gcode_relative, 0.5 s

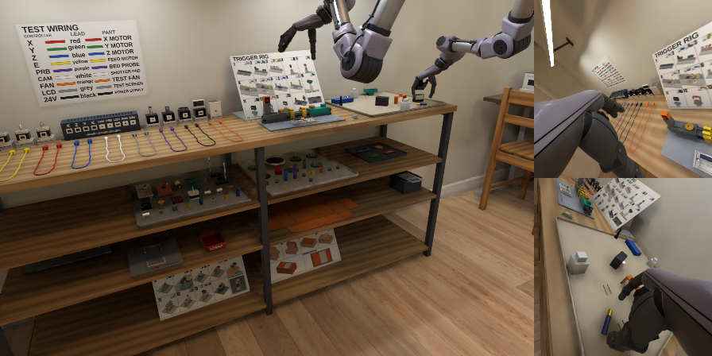R 537 -361 902, 1 1 -100, 78 62 1, 35, tips 15 12 124, 24 81 126, 5 43 74, -11 40 66, -27 37 59. L 472 334 1140, 12 23 -97, -62 -74 -25, 96, tips 15 12 123, 26 -105 124, 5 -106 125, -16 -106 122, -40 -102 103. Base. Camera -719 977 1236, 85 -35 -39, -40 -91 -5

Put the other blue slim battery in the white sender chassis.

T1 G91 G1 X-0.8 Y-0.8 Z-8.8 A0.4 B-0.2 C0.9 S35.0
